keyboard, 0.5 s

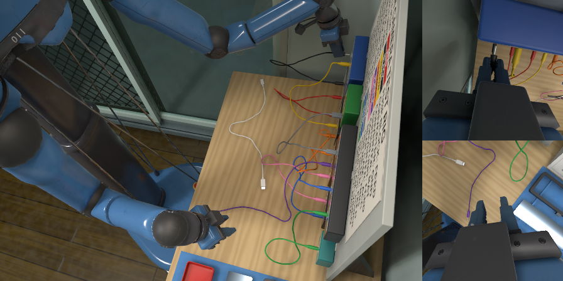R -108 912 238, 42 88 23, 49 0 -87, 28. L 264 915 783, 32 94 -10, -28 0 -96, 11. Base. Camera 1156, -14 87 47, 99 16 0

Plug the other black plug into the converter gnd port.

L> d6 f1 s2 x11
